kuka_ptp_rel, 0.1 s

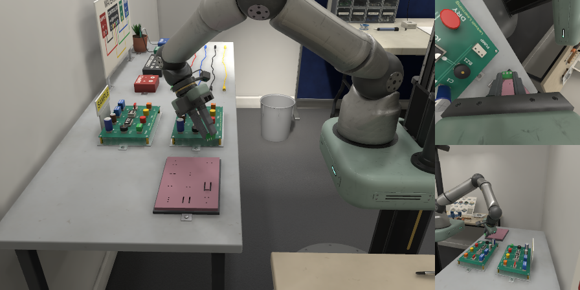R joints -26 54 -53 101 47 90 76, 455 -14 66, -47 37 -80, -68 43 59, 21. Torso joints 447. Base. Camera 409 906 559, 2 -87 -50, -100 -2 0

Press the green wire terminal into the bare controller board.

PTP_REL {A1 -0.97, A2 2.65, A3 -2.49, A4 -2.21, A5 -1.61, A6 2.14, A7 8.72}
GRIP(0.4)
